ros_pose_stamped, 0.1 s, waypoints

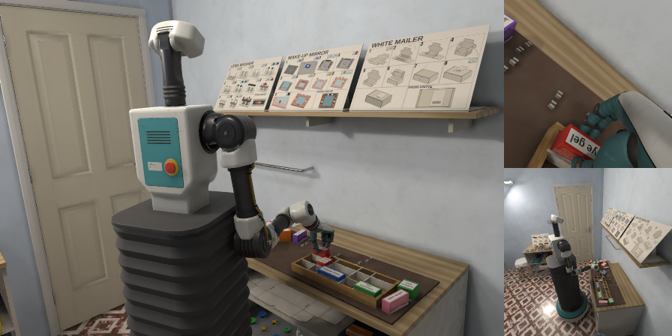R 434 -312 70, 6 -5 -100, 91 -40 7, 24, tips 15 27 125, 23 66 126, 7 66 126, -10 42 58, -22 41 53. Base. Camera -876 -661 699, 88 43 -21, 42 -90 -6
pose: {position: {x: 0.4336, y: -0.3122, z: 0.0701}, orientation: {x: 0.838, y: 0.544, z: 0.011, w: 0.036}}
gripper: {position: 0.0243}
thumb: {thumb_x: 0.0151, thumb_y: 0.0267, thumb_z: 0.1246}
index: {index_x: 0.0235, index_y: 0.0659, index_z: 0.1257}
middle: {middle_x: 0.0066, middle_y: 0.0661, middle_z: 0.1256}
ring: {ring_x: -0.0103, ring_y: 0.0416, ring_z: 0.0581}
little: {little_x: -0.0217, little_y: 0.0410, little_z: 0.0525}
base: {forward: 0.0000, left: 0.0000, turn_left: 0.000}

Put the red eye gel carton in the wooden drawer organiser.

pose: {position: {x: 0.4349, y: -0.3133, z: 0.0666}, orientation: {x: 0.838, y: 0.545, z: 0.007, w: 0.022}}
gripper: {position: 0.0093}
thumb: {thumb_x: 0.0159, thumb_y: 0.0350, thumb_z: 0.1229}
index: {index_x: 0.0229, index_y: 0.0615, index_z: 0.1247}
middle: {middle_x: 0.0064, middle_y: 0.0627, middle_z: 0.1245}
ring: {ring_x: -0.0095, ring_y: 0.0410, ring_z: 0.0587}
little: {little_x: -0.0212, little_y: 0.0402, little_z: 0.0530}
base: {forward: -0.0003, left: -0.0004, turn_left: 0.000}
